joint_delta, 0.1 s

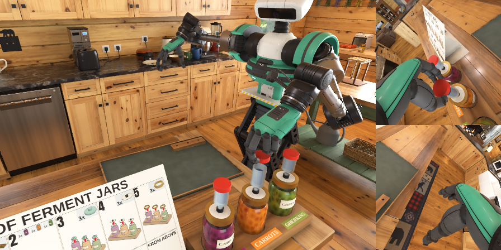R joints 93 64 -72 121 -110 88 -122, 432 -214 1271, 0 -1 -100, 100 -7 0, 96, tips 15 -12 123, 21 106 124, 4 106 125, -13 107 122, -28 104 102. L joints 44 47 -5 82 49 -88 -4, 534 444 1202, 0 -1 -100, -100 5 0, 35, tips 14 -20 124, 24 -70 125, 6 -70 125, -10 -42 56, -22 -41 51. Torso joints 420. Base. Camera 966 781 1547, -47 -75 -46, -85 53 1

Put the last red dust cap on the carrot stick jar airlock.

Rt500500500 L495500501497496508501485t501482496i499509498m500508497r500500500l501500500 B500500500
